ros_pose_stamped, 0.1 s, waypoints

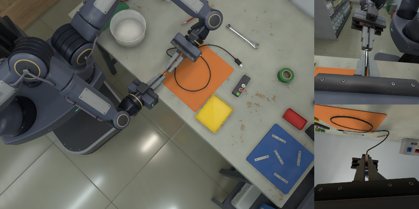R 315 380 919, -13 97 -21, -97 -17 -20, 7. L 308 431 921, 11 -89 -44, -99 -13 1, 7. Camera 512 182 1760, -15 14 -98, 64 77 2
right_pose: {position: {x: 0.3148, y: 0.3799, z: 0.9188}, orientation: {x: -0.633, y: 0.451, z: 0.428, w: 0.461}}
right_gripper: {position: 0.0067}
left_pose: {position: {x: 0.3079, y: 0.4312, z: 0.9207}, orientation: {x: 0.639, y: -0.560, z: 0.394, w: 0.351}}
left_gripper: {position: 0.0069}

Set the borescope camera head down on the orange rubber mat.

right_pose: {position: {x: 0.3147, y: 0.3797, z: 0.9182}, orientation: {x: -0.631, y: 0.454, z: 0.432, w: 0.457}}
right_gripper: {position: 0.0157}
left_pose: {position: {x: 0.3076, y: 0.4319, z: 0.9206}, orientation: {x: 0.640, y: -0.560, z: 0.393, w: 0.350}}
left_gripper: {position: 0.0003}
